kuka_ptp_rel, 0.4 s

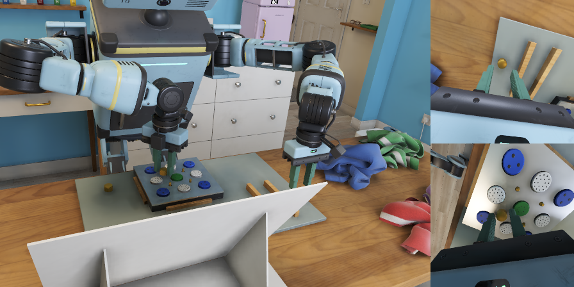R joints 132 22 -106 117 -86 76 141, 400 -53 52, 0 -1 -100, 73 68 -1, 29. L joints 130 40 -107 86 97 -79 44, 585 259 60, 1 1 -100, 1 -100 -1, 35. Torso joints 354. Base. Camera 1213 -309 557, -80 40 -44, 41 91 8

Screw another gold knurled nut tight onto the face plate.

R: PTP_REL {A1 -0.97, A2 0.28, A3 1.06, A4 0.02, A5 -0.46, A6 0.79, A7 -48.70}
L: PTP_REL {A1 0.05, A2 -0.03, A3 0.04, A4 -0.07, A5 0.03, A6 -0.06, A7 -0.04}
